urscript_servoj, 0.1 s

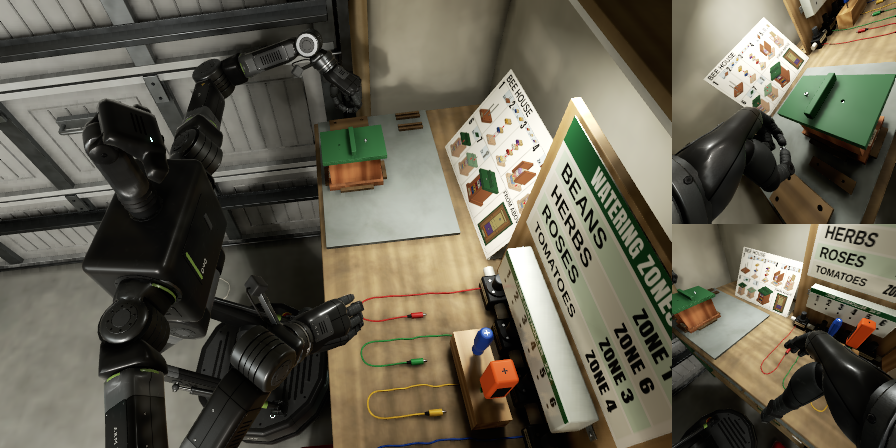R joints 92 71 -62 124 -73 67 -136, 366 -164 257, -19 46 -87, 92 39 0, 96, tips 15 -12 123, 21 106 124, 4 106 125, -13 107 122, -28 104 102. L joints 120 102 -102 97 111 -69 -31, 372 515 156, 8 -11 -99, -90 42 -12, 0, tips 18 -34 106, 19 -55 107, 6 -43 71, -10 -41 63, -21 -39 57. Torso joints 287. Base. Camera 486 -492 1015, -12 57 -81, 99 7 -9
servoj([1.6104, 1.2430, -1.0738, 2.1707, -1.2789, 1.1624, -2.3777]) # right
rq_move(0) # right
set_thumb([0.015, -0.012, 0.123]) # right
set_index([0.021, 0.106, 0.124]) # right
set_middle([0.004, 0.106, 0.125]) # right
set_ring([-0.013, 0.107, 0.122]) # right
set_little([-0.028, 0.104, 0.102]) # right
servoj([2.0906, 1.7832, -1.7839, 1.6915, 1.9426, -1.1988, -0.5347]) # left
rq_move(255) # left
set_thumb([0.018, -0.034, 0.106]) # left
set_index([0.019, -0.055, 0.107]) # left
set_middle([0.006, -0.043, 0.071]) # left
set_ring([-0.010, -0.041, 0.063]) # left
set_little([-0.021, -0.039, 0.057]) # left
set_torso([0.287])
set_base([0.000, 0.000, 0.0000])

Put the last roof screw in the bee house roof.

servoj([1.6130, 1.2421, -1.0723, 2.1701, -1.2777, 1.1648, -2.3763]) # right
servoj([2.1554, 1.7652, -1.7807, 1.7221, 1.9691, -1.2748, -0.6267]) # left
set_middle([0.006, -0.043, 0.072]) # left
set_torso([0.286])
